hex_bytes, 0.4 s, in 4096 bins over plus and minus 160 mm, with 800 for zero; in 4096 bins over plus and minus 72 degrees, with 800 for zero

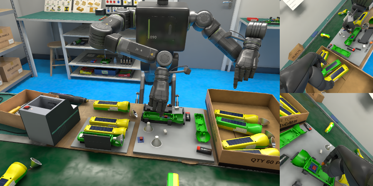R 93 505 711, -6 100 0, -13 -1 -99, 0, tips 15 36 124, 16 56 126, 6 44 71, -10 40 63, -22 39 57. L 413 388 775, 0 100 0, 51 0 86, 39, tips 15 -10 124, 15 -83 125, 6 -44 74, -10 -40 66, -22 -39 60. Camera 1322, 0 50 87, 100 -1 0

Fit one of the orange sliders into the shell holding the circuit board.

8187F185D81178E818FFF80080080080080080080080080080080080080080080080A7FB7FD800800800993800800800800800800800800800800800800800800800
